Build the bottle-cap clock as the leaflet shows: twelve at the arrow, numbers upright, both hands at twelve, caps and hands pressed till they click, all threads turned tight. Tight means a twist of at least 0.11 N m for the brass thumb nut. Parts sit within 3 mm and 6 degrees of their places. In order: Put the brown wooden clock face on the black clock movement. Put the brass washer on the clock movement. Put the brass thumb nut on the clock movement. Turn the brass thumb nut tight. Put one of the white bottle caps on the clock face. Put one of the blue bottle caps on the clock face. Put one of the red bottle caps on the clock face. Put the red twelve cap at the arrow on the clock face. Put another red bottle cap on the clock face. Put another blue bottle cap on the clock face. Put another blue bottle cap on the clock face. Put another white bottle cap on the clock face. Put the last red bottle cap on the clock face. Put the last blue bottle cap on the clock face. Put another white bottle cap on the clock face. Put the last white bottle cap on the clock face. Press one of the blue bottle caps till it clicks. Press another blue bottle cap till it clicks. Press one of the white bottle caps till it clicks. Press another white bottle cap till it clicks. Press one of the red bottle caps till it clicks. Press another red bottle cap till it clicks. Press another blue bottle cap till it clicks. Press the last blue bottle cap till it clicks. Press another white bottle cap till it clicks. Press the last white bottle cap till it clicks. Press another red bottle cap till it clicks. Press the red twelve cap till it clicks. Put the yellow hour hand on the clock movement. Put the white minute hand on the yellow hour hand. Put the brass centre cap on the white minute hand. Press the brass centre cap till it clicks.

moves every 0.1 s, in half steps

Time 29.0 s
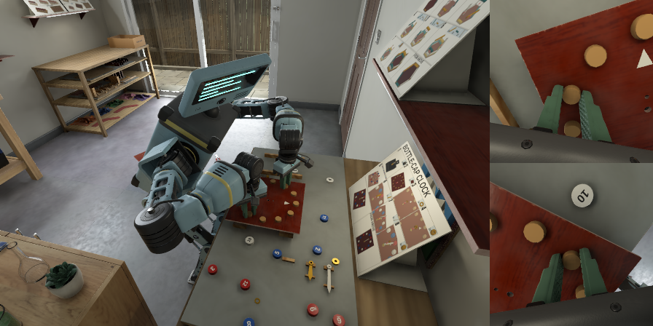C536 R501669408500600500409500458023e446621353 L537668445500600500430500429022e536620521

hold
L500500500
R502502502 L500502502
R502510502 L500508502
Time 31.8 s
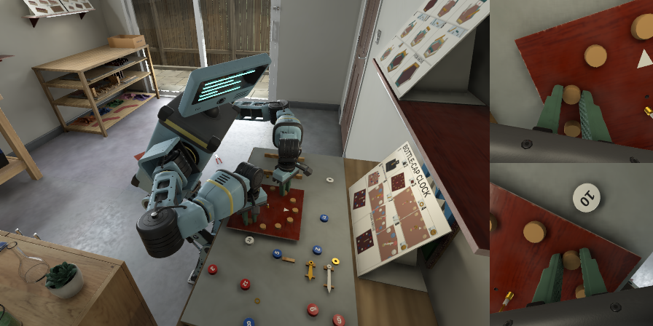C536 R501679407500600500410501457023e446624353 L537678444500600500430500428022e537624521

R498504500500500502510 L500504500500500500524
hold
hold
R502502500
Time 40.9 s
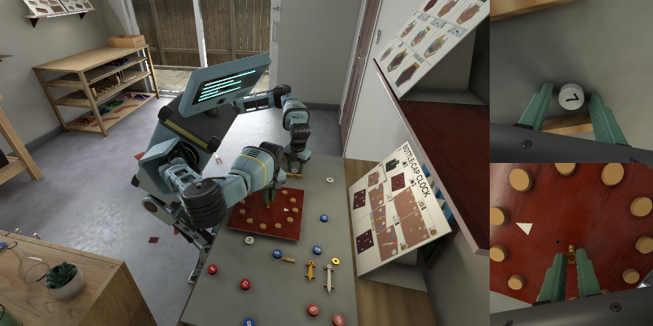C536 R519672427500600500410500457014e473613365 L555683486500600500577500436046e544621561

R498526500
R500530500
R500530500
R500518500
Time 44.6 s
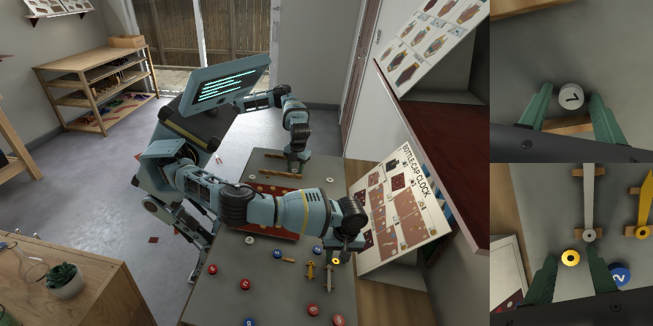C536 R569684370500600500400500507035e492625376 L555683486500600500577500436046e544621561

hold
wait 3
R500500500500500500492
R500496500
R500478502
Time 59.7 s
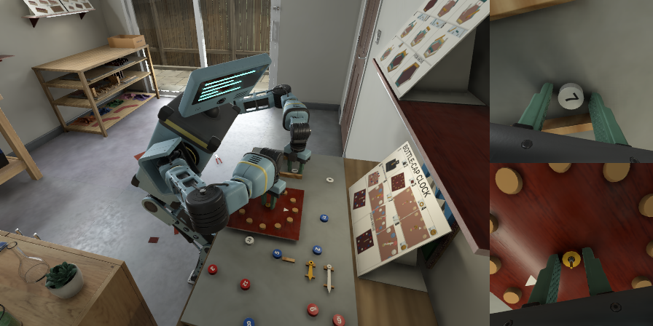C536 R519677427500600500415500552029e474617364 L555683486500600500577500436046e544621561

R500502500500382500500
R500500500502382502500
R500500500502380502500e500508498
R500500500502382502500
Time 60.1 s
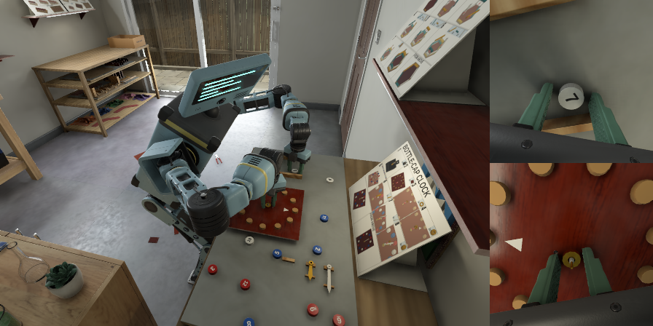C536 R519678426500600500406500467029e475620364 L555683486500600500577500436046e544621561

R500498500500382500500
R500500500500382500500e500508498
R500502500502382502500
R500500500502382502500
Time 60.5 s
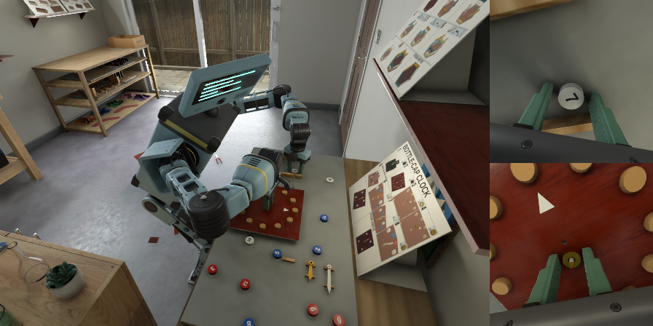C536 R519677426500600500466500406029e475622363 L555683486500600500577500436046e544621561

R500500500500382502500e502504500
R500500500500382500500
R500500502502382502500
R500500500502390502500e502506500
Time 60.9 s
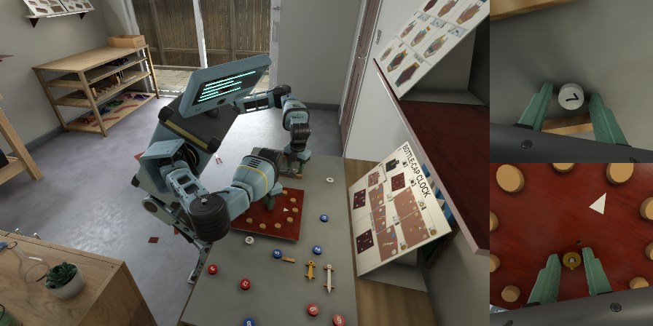C536 R519677427500600500551500414029e475624363 L555683486500600500577500436046e544621561

R502500500500430500500
hold
R500502500500496500500
R500500500
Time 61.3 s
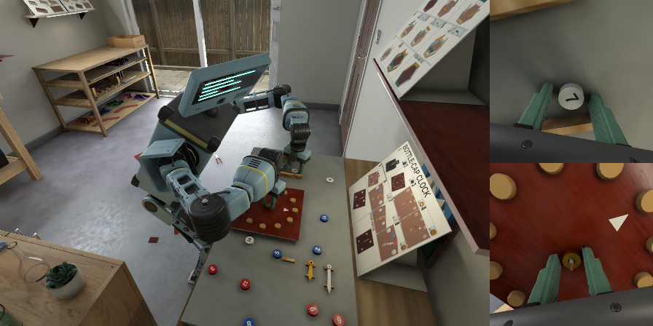C536 R519677427500600500575500434029e475624363 L555683486500600500577500436046e544621561

hold
hold
hold
R500500500500516500486
R500500500500536500500
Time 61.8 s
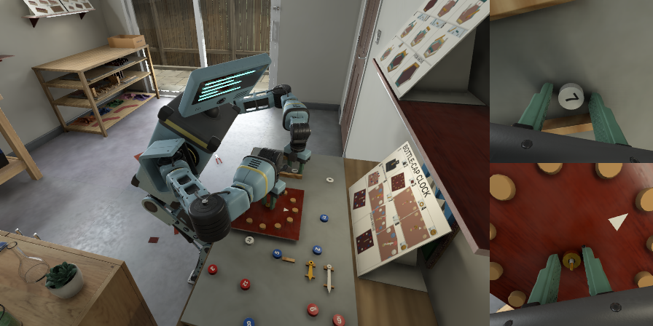C536 R519677427500600500572500430028e475624363 L555683486500600500577500436046e544621561

R500500500500570500500
R500500500498602500500e498488500
R500500500498616498500
R500500500498618498494
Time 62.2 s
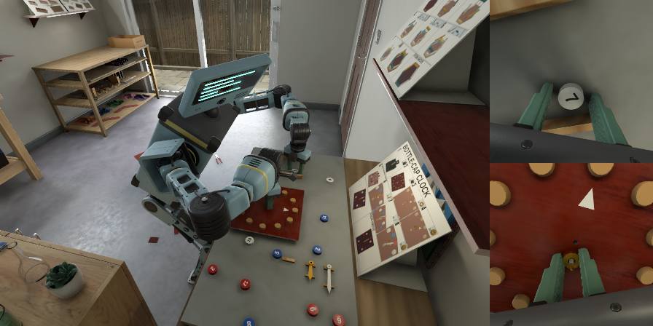C536 R519677426500600500512500401020e475622363 L555683486500600500577500436046e544621561

R500500500500618498500e496490499
R500500500500618500500
R500500502498618500500
R500500502498618498500e500490502
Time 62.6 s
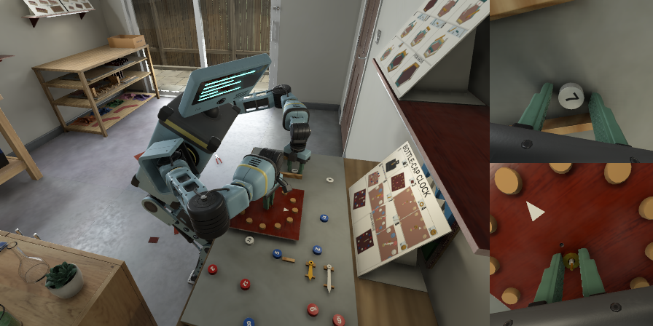C536 R519677426500600500432500427020e475621363 L555683486500600500577500436046e544621561

R500500502498620498500
R500500502500618498500e499488504
R500500502500618498500
R502500502500618498500
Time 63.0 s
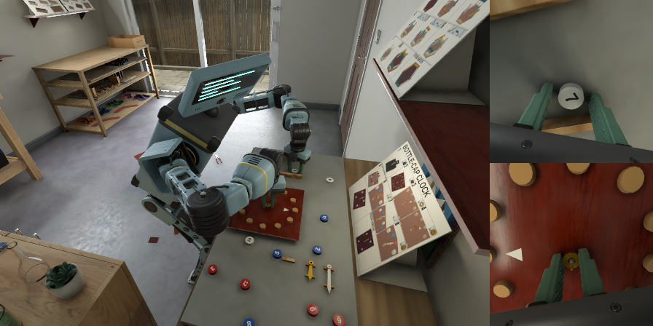C536 R519678426500600500400500507020e474619364 L555683486500600500577500436046e544621561

R502500502498618498500e500490502
R502500502498618498500
R502500502498618498500e498486502
R502500502499618496500
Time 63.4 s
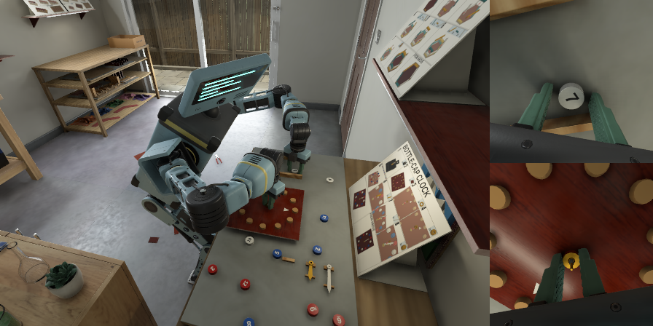C536 R518678426499600500442499582020e474617364 L555683486500600500577500436046e544621561

R502500500499618496500e497486504
R502500500498618498500
R502500500498618498500
R502500500498620498500e498488502
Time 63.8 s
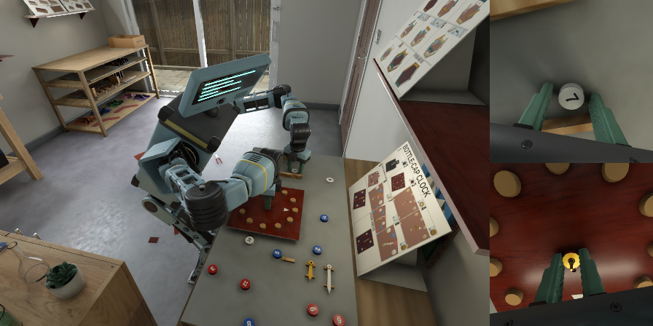C536 R518678427500600500526500596020e474615364 L555683486500600500577500436046e544621561

R502500498498618498500
R502500498498618498500e499484506
R502500498498620498500
R502500498498620498500e499482506
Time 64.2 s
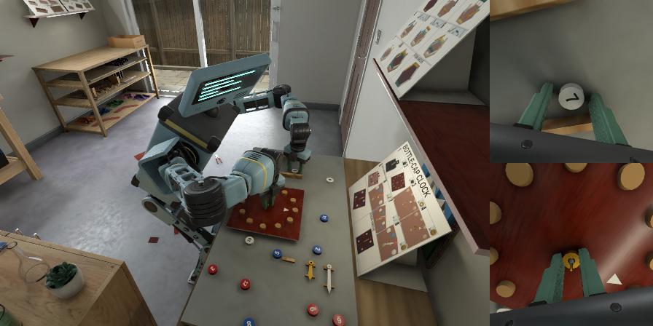C536 R519678427500600500591500540020e473612365 L555683486500600500577500436046e544621561

R502500498498618498500
R502500498498610498500
R500500498498570500500
hold
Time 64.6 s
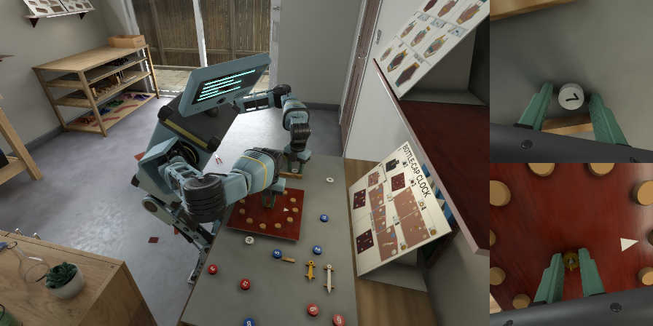C536 R519678427500600500595500469020e473609366 L555683486500600500577500436046e544621561

R500500498500504500500
hold
R500500498500496500510
R500500500500484500509
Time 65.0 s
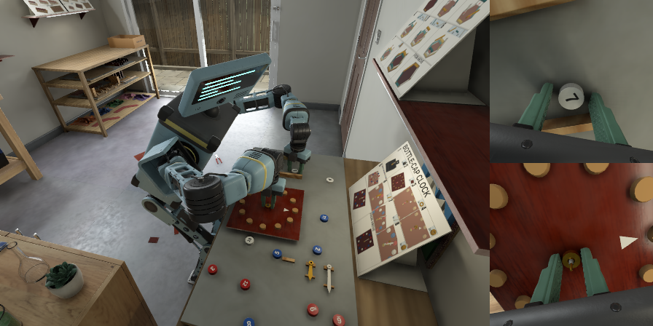C536 R519678426500600500595500469030e473610366 L555683486500600500577500436046e544621561

R500498500500466500500e500498502
R500498500500430500500
R500500502502398500500
R500502500502384502500e502508498
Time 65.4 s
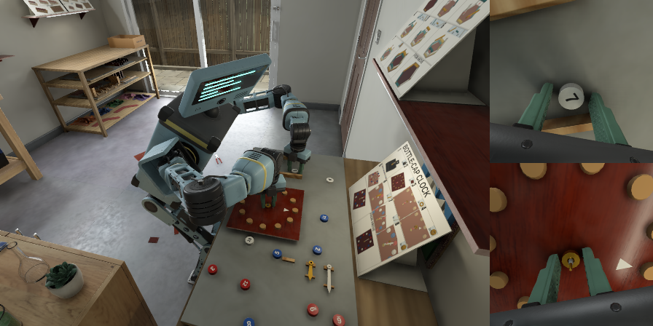C536 R519678427500600500596500527029e473611365 L555683486500600500577500436046e544621561

R500502500500382502500
R500498502500382500500
R500500500502382502500
R500500498502382502500e501512496
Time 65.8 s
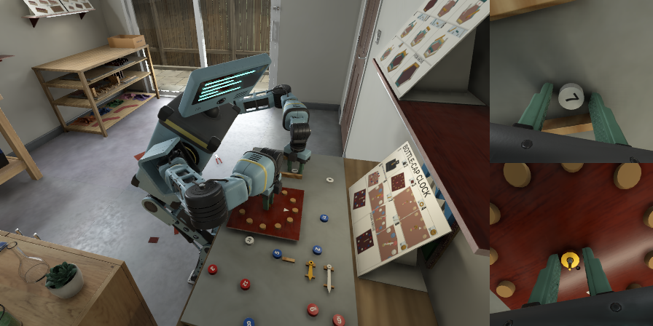C536 R519678426499600500541500591029e474614365 L555683486500600500577500436046e544621561

R500500500502380500500
R500500502502380500500e500508498
R500502500500382502500
R500500500500382502500
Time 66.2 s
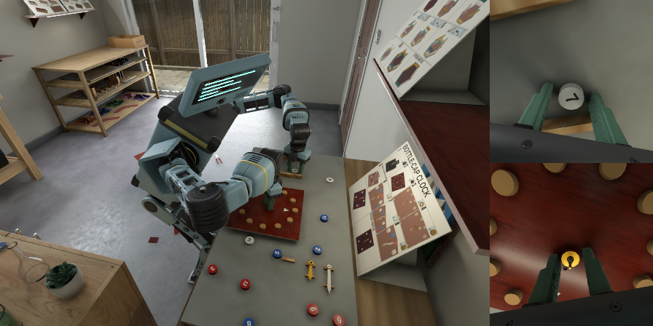C536 R519678427500600500454500589029e474616364 L555683486500600500577500436046e544621561

R500500500502382500500e500510498
R500500500502382500500
R500500500502382502500
R500500500502382502500e500508498
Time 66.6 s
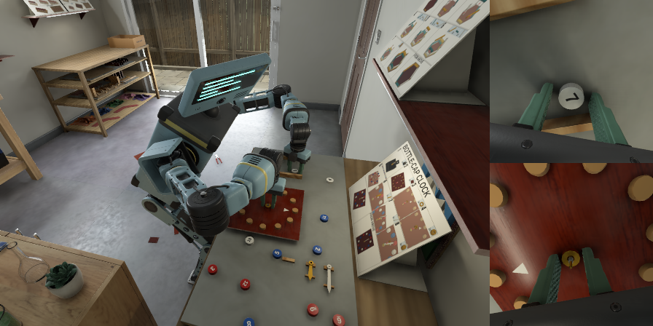C536 R519678427500600500402500522029e475619364 L555683486500600500577500436046e544621561

R500500500502380500500
R500500500500380500500
R500500500500382502500e502508498
R500500500500382502500
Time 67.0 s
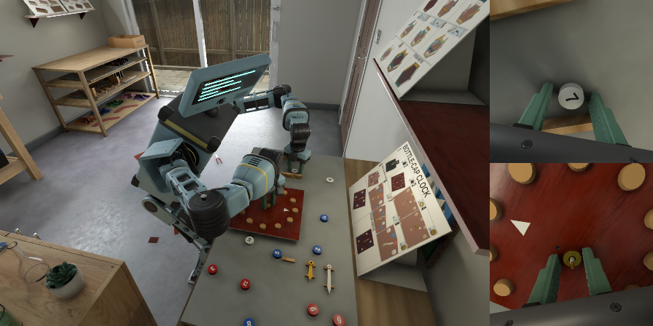C536 R519678426500600500422500438029e475620363 L555683486500600500577500436046e544621561

R500500500502382502500e500502500
R500500500502382502500
R500500500502382500500
R500500500500382500500e500508498
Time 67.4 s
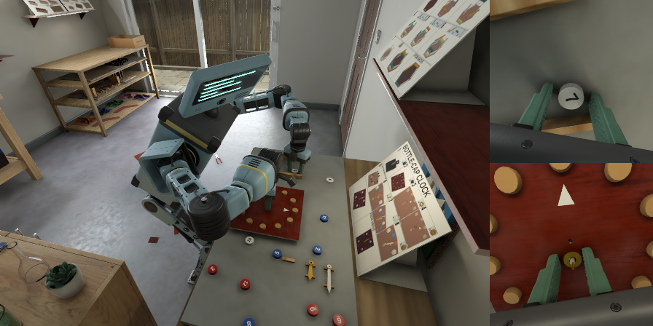C536 R519678426500600500498500400029e475622363 L555683486500600500577500436046e544621561

R500500500500382502500
R500500500500380502500
R500502500502388502500e500508498
R500500500502430500500
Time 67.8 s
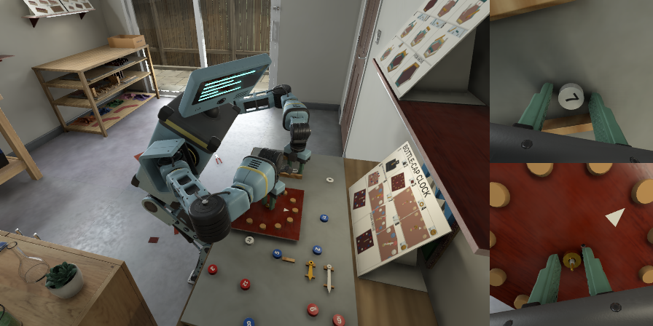C536 R519678426500600500572500431029e475624363 L555683486500600500577500436046e544621561

hold
hold
hold
R500500500498516500486
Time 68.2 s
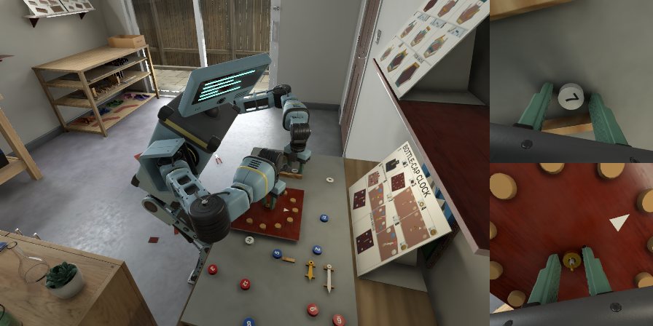C536 R519678426500600500574500433029e475624363 L555683486500600500577500436046e544621561

R500500500498536500500
R500500500500568500500
R500500500500596498500e498488502
R500500500498608498500
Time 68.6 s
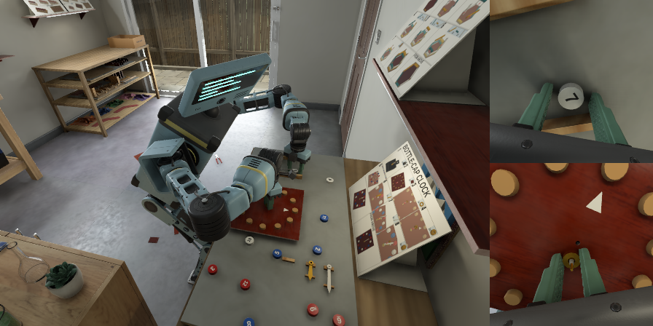C536 R519678426500600500526500404021e475623363 L555683486500600500577500436046e544621561

R500500500498610500492
R500500500500610500500e501492504
R500500500500612498500
R500500502498612498500
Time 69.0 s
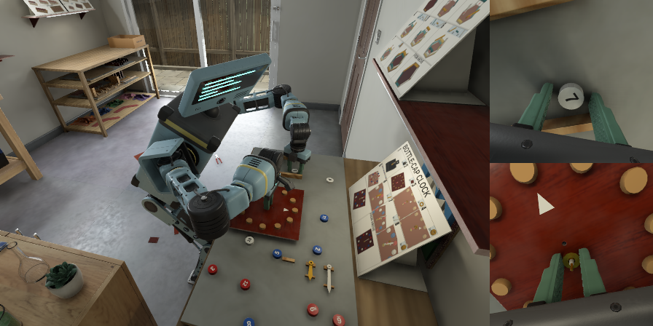C536 R519678426500600500447500415021e475622363 L555683486500600500577500436046e544621561

R500500502498612498500e500490502
R500500502498612498500
R502500502500612498500e499486504
R502500502500612498500
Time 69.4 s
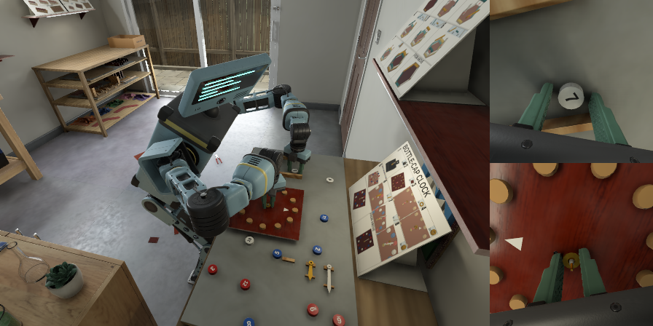C536 R519678426500600500401500483021e475619364 L555683486500600500577500436046e544621561

R502500502500610498500
R502500502500612498500e500494502
R502500502500612498500
R502500502498612498500e498486502
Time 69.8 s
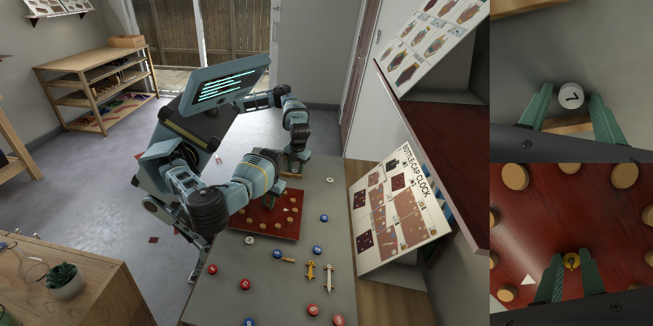C536 R518678426499600500421499561021e474618364 L555683486500600500577500436046e544621561

R504500503498612498500
R504500501498612498500
R504500501499610496500e498488502
R502500500499612496500
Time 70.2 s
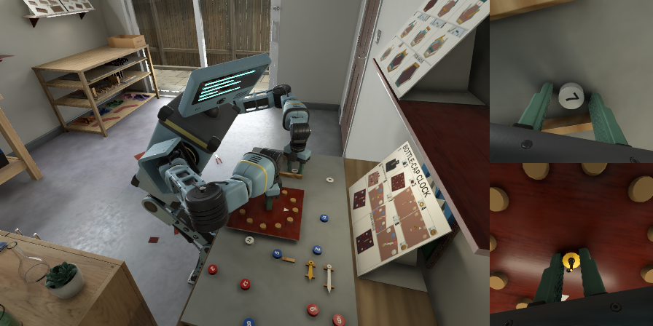C536 R518678427500600500492500600021e474616364 L555683486500600500577500436046e544621561

R502500500498612498500
R502500500498612498500e498488502
R502500500498612498500
R502500498498612498500e499484506
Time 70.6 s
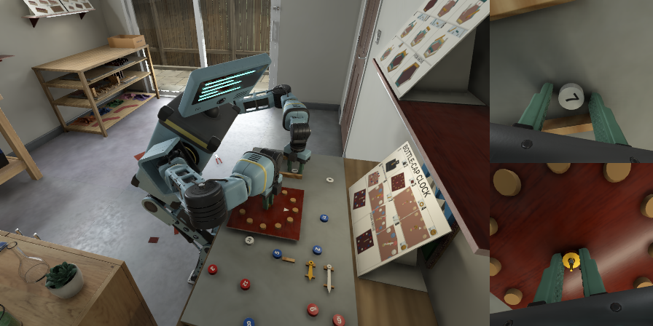C536 R519678427500600500569500572021e474614365 L555683486500600500577500436046e544621561

R502500498498610500500
R502500498498610500500
R502500498498604498500e497486504
R500500500500566498500
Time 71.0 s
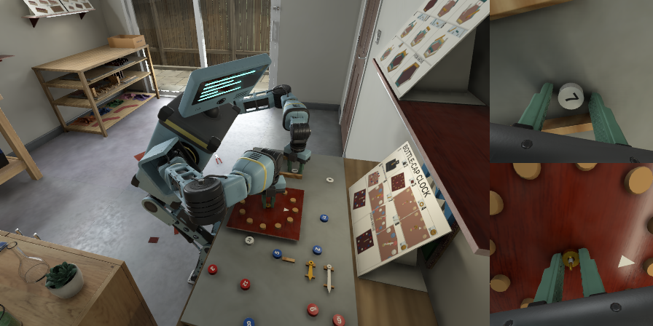C536 R519678426500600500600500504020e473611365 L555683486500600500577500436046e544621561

R500500502500524500504
hold
hold
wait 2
R502500502500526500500
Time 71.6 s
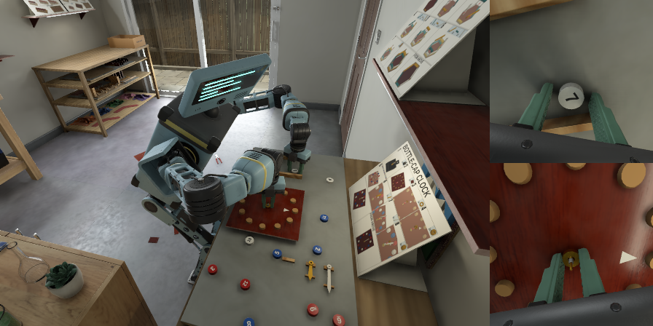C536 R519678426500600500600500500020e473610366 L555683486500600500577500436046e544621561

R502500502500546500500
R502500502500536498500
hold
R502500500
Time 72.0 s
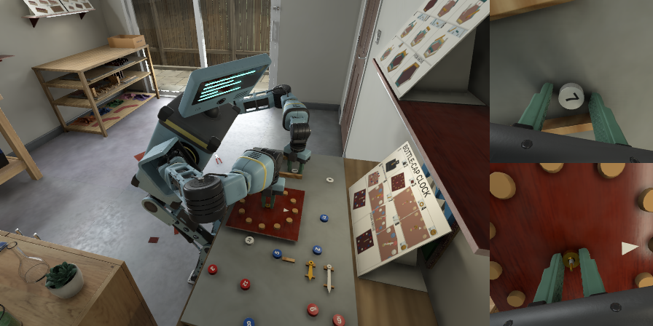C536 R518678427500600500597500477020e473610366 L555683486500600500577500436046e544621561

hold
R502500500500500500526 L500500500500500500479
hold
hold
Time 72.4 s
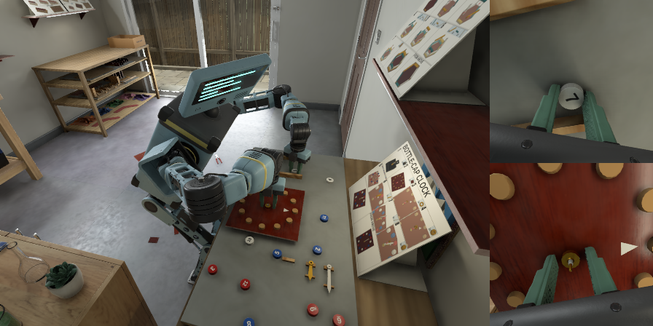C536 R519678427500600500597500477043e473610366 L555683486500600500577500436029e544621561

hold
hold
Re500500500 L500500500500500500495e502514500
Re500500500 Le506532503
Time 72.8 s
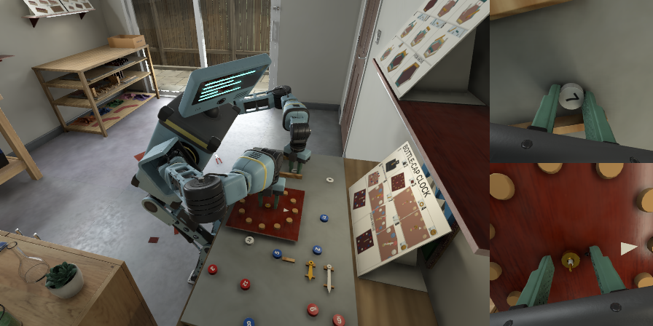C536 R519678427500600500597500477046e473610366 L555683486500600500577500436029e545622561

Le506542503
Le506548503
R500496500e498496500 L500496500e504540499
R500474500e494484501 L498478500e500504498
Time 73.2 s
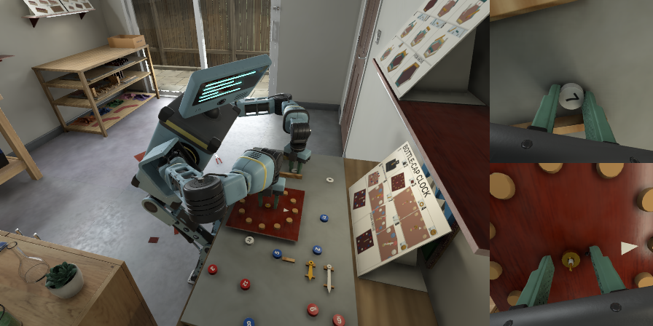C536 R519677427500600500597500477046e473610366 L555682486500600500577500436029e546631562

R502450498e490476503 L495456493500502500500e497472494
R507444491e486478500 L471448478500506500500
R517446478 L445446456500510500500
R541460449500498500500 L423458439500516500500
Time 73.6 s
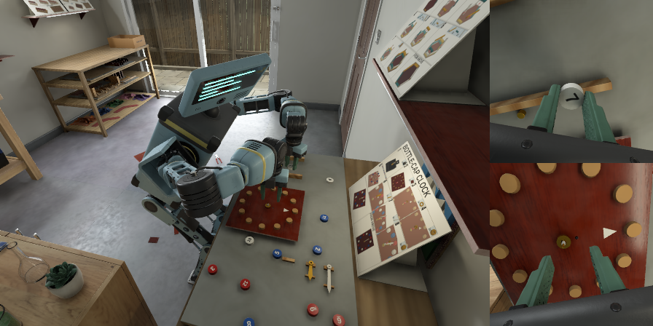C536 R522665423500600500597500478046e471605366 L547671479500600500574500432029e545625557

R565478422502496500500 L409472429500518500500
R577492405502494500500 L403484425500520500500
R580500400500494500500 L401488422500520500500
R580506402498494500500e519512507 L403494425500520502500e480486409
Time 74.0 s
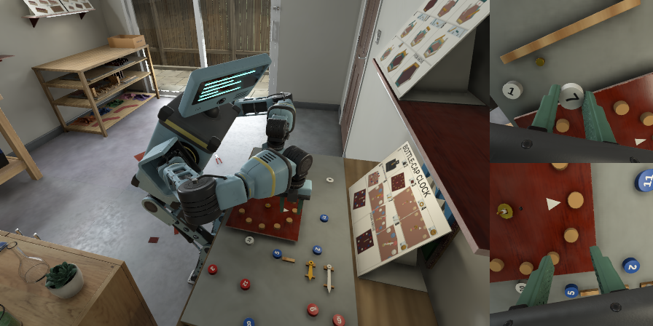C536 R538664403500600501598500482046e471609364 L525668463501600500563500422029e543622540

R582514402498494500500e529512512 L401500424500520502500e470488407
R579526404498494500500e536518515 L403506425500520500500e466494409
R572536411 L411510430498518500500
R553542438498498498500 L432518447498514500500e472520436
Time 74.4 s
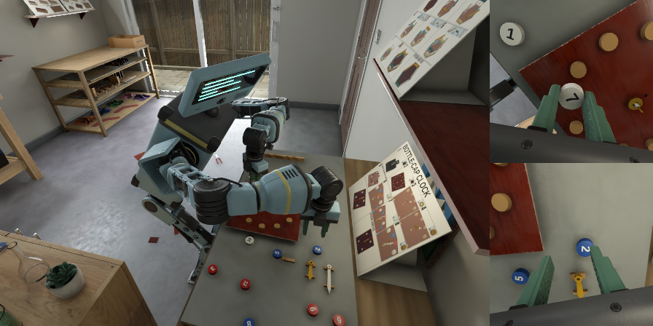C536 R554669383499600501599501485046e478613368 L505669447500600500551500414029e535620520

R531542466498498498500e513516506 L456520468500508502500e482536455
R514526486e512512504 L480512485500504502500e490528481
Le499508496
hold
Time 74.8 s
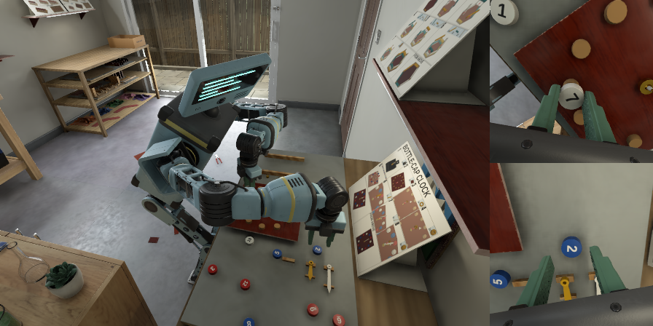C536 R557674380500600500599500486046e481616369 L501672444500600500548500412029e533625514

hold
R500522500 L500508500500498500500
R500542498 L500514498500496500500
R500546498 L500518498
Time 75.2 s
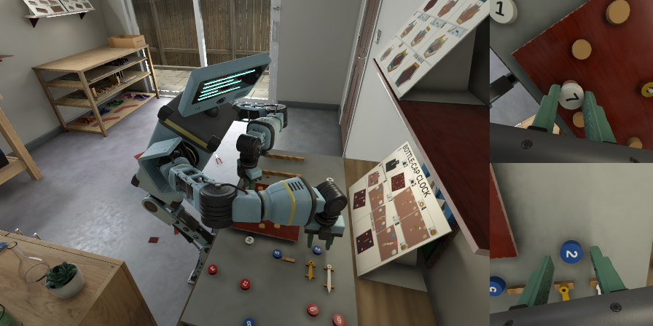C536 R557680380500600500599500485046e481618368 L501674444500600500550500413029e533626514

R500536500 L498520500
R500522502 L498522502
L500520502
L502514500
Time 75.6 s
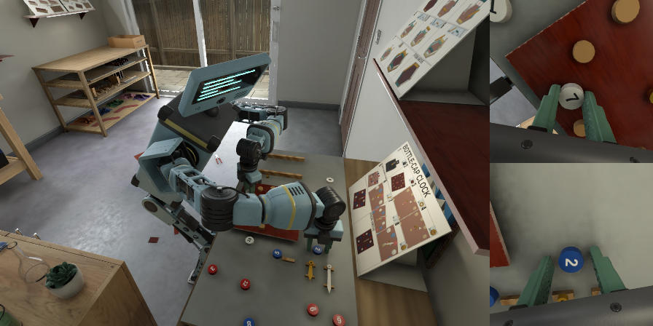C536 R557683380500600500599500485046e481620368 L501678444500600500550500413029e533628514

hold
hold
R500500500500500500479 L500504500500500500510
L500504500500500500508
hold
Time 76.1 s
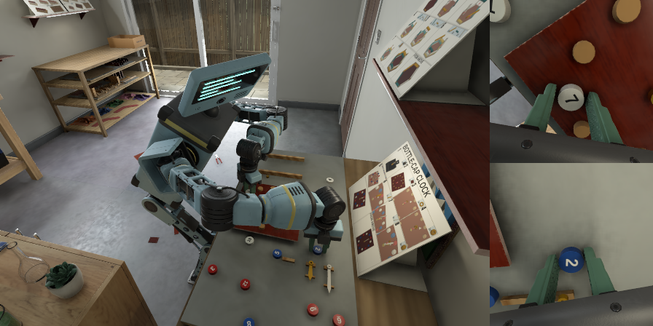C536 R557683380500600500599500485029e481620368 L501678444500600500550500413037e534629514

hold
R500496498 L500494500
R500478500500500500495 L502476500
R496456503500498500500 L505456507
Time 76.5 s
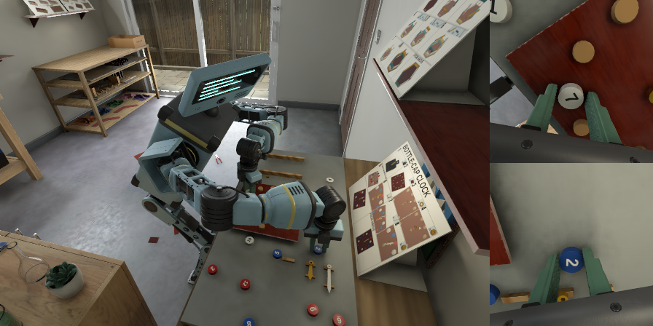C536 R557682380500600500599500485029e481619368 L501676444500600500550500413037e533628514

R475440519500496500500 L524446531
R449440536502494500500 L544446560
R424452552502490500500 L562456583
R409472563500488502500e439482472 L570470594e534474607
